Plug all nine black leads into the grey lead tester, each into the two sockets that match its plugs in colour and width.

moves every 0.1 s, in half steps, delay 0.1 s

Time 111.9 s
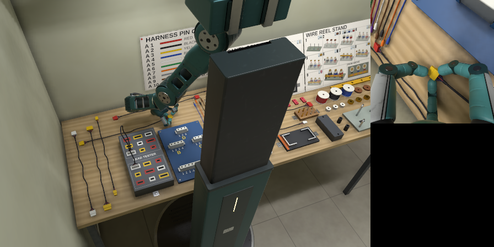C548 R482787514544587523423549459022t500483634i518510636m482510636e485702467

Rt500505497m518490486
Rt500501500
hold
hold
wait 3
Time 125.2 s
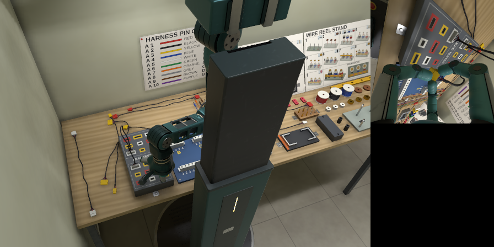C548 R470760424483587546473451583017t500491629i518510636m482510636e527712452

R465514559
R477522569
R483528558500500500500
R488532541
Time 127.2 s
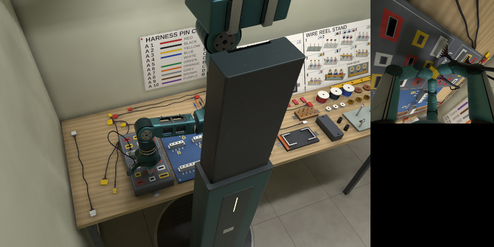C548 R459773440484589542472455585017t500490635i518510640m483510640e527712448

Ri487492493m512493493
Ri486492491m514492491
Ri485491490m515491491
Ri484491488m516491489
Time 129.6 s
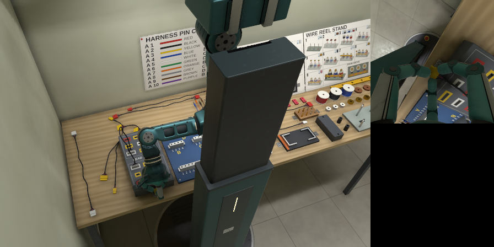C548 R472778407502600491467509594019t500488636i517510640m483510640e527712448

R500508498
R500496498
R502484500
R500470500
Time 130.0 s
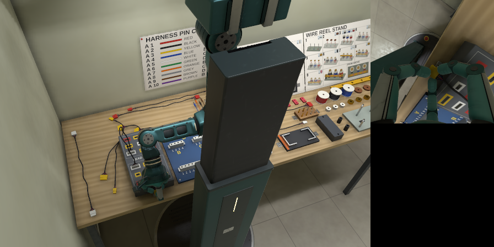C548 R471779407501600492467508594019t500488636i517510640m483510640e527712448

R500468500
R500482500
hold
R500498500
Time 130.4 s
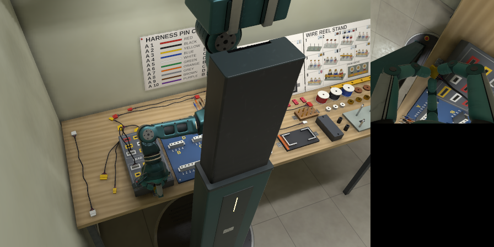C548 R472773407502600491467509594019t500488636i517510640m483510640e528712448

hold
hold
R483492546515500505500
R467486592531500510500
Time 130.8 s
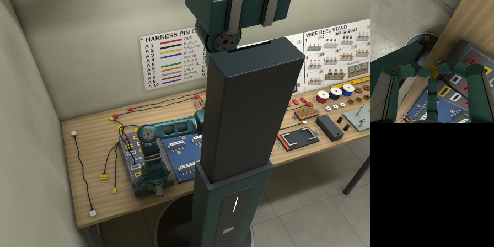C548 R472773407502600491467509594019t500488636i517510640m483510640e528712448

R464486599536500513500
R468490588536500513500
R475494571536500513500
R479498557534500512500
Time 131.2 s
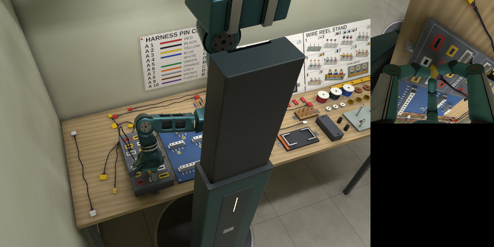C548 R465770427494599515468484593019t500488636i517510640m483510640e527712447

R484504542532500512500
R488506530531500510500
R492508521525500509500
R493510515519500508500
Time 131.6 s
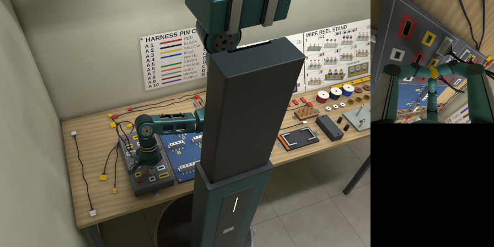C548 R461771438486592538470460586019t500488636i517510640m483510640e528712448

R498510510
R499508504
hold
hold
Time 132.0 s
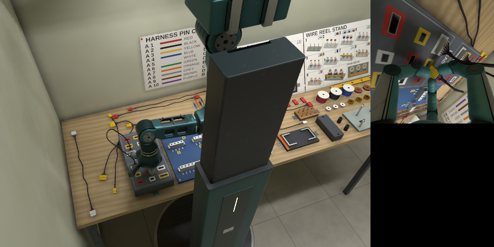C548 R460773440483587545471452583019t500488636i517510640m483510640e528712448

R500500500
hold
hold
hold
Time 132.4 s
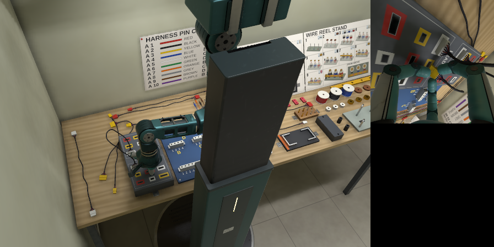C548 R460773440483588545471452583019t500488636i517510640m483510640e528712448

hold
R500506500500500498500
R500512498499500496500
R499512496
R501510496498498498500
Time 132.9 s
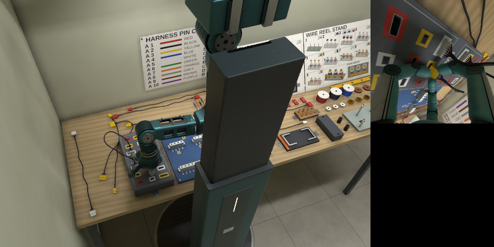C548 R460774440484588545471453583019t500488636i517510640m483510640e527712448

R503506496492498497500
R503502496487500494500
R503502494481500492500
R503502492479500492500
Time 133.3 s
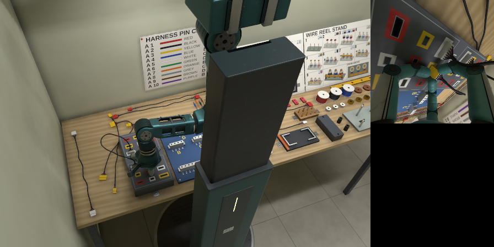C548 R460775439486591539469459586019t500488636i517510640m483510640e526712447

R503500492479500492500
R503502492481500490500
R503502494487500494500
hold
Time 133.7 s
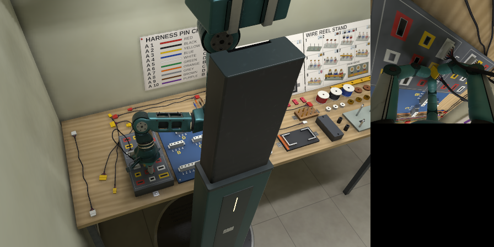C548 R460775439491596526468473591019t500488636i517510640m483510640e525712446

hold
hold
hold
hold
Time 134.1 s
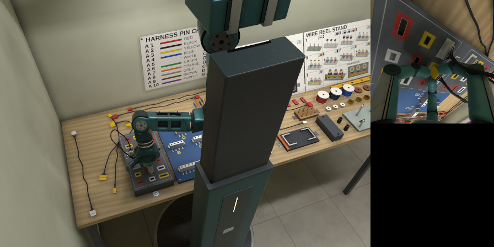C548 R460774439491596525468474591019t500488636i517510640m483510640e525712446

hold
hold
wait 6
R505504495521500506500
R505504495540500513500
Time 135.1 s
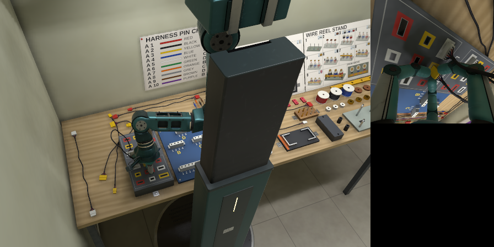C548 R460775439491596527468472590019t500488636i517510640m483510640e525712446

R503504496530500512500
R502506498509500504500
R502504498489500496500
R503504496477500492500
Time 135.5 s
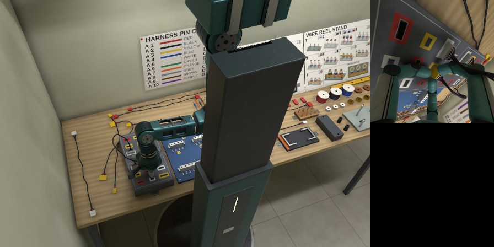C548 R460775438486589542470455584018t500488636i517510640m483510640e526712448

R503504494476500489500
R505502493477500490500
R505502493479500492500
R503504494483500493500
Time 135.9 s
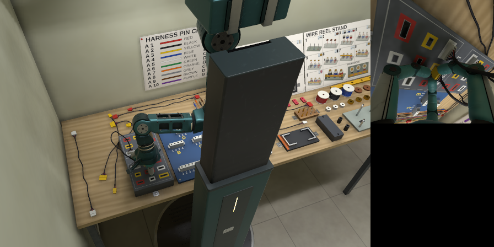C548 R461775437491596526468472591019t500488636i517510639m483510640e525712447

R503504496489500496500
hold
hold
hold
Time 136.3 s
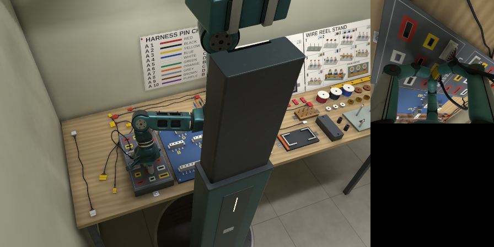C548 R461775437493598520468478592019t500488636i517510639m483510640e525712446

hold
R502506498502500500500
R500510500506500501500
R500512498504500501500
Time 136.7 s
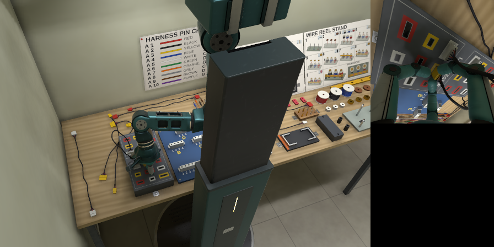C548 R461775437492597522468477592019t500488636i517510639m482510640e525712446

R500514498
R502516500
R502516500
R502516500
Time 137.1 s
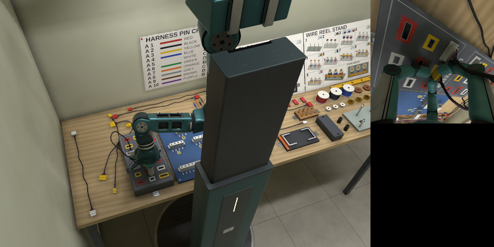C548 R461776437492597523469475592019t500488636i517510638m482510639e525712446

R500514502
R500516500
R500518500
hold
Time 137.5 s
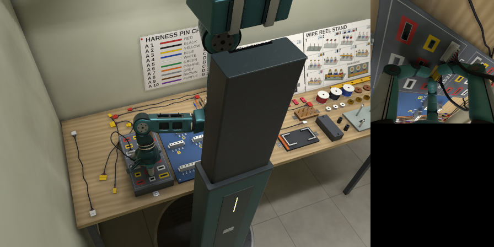C548 R461777437491597524469475592019t500488636i517510638m482510639e525712446

hold
R500516502497500495500t500491500i478487476m523487475
R500516502495500495500t500486501i483490479m518490478
R500514502491498494500i484491480m517490479
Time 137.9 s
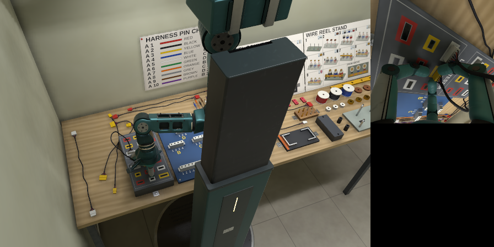C548 R461777437491597523470476592022t500484635i518510636m482511637e526712446

R500510500489498494500t500488503i485491482m516491481
R500508500491498492500t500489504i485491485m515491484
R500506500493498493500t500490503i486492487m515492485
R500506500495500495500t500491504i486492489m514492486
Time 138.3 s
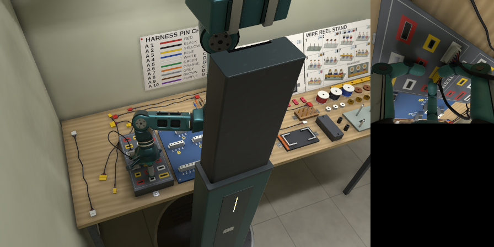C548 R461778437494599515469484594028t500475634i518510632m481511634e525712446

Ri487492491m513492487
Ri487493492m513493488
Rt500495504i488493493m512493489
Ri489493494
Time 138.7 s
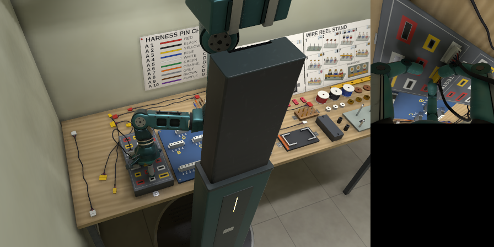C548 R461778437494599513469486594030t500473635i518510631m481511634e524712445

Ri489494495m511494490
Rt500496505i490494497m511494491
Ri491495498m510494492
Ri492495498m509495492
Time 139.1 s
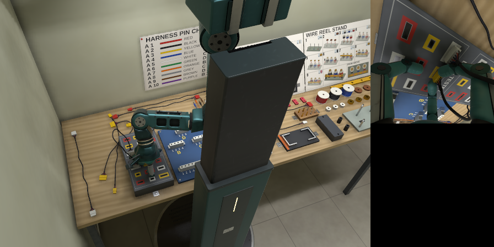C548 R461777437494599512469486594030t500473636i518510633m481511634e524712445

Rt500496504i493496499m509495493
Rm508495494
Ri494497500m507496494
Ri495497500m507496495
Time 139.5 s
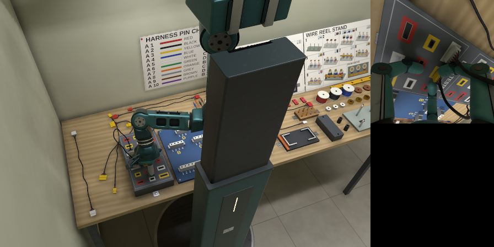C548 R461777437494599512469486594030t500473637i518510633m481511634e524712445

Rt500497503i496498500m506497495
Ri497499501m505497496
Ri498499502
Ri499500502m504498497
Ri500500503m503498498
Ri502501502m502499498
Rt500497502i503501503m502499499
Ri504502503m501499500
Rt500498502i504503503m501500500
Ri505503504m500500501
Ri506504504m499501501
Ri507504504m498501501
R500508500504498499500i508505504m498501501
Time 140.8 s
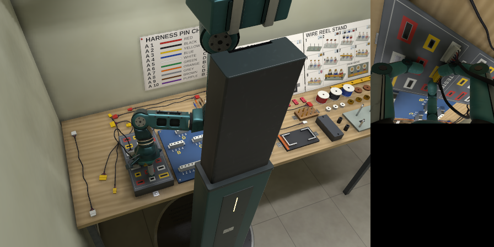C548 R461777437494599513469486594030t500473637i518510635m481511635e524712446

R500498498514498503500t500498501i509505504m497502501
R500484498522500504500i509505504m498501501
R498476502516500503500
R497476506508498501500t500501499i500500499
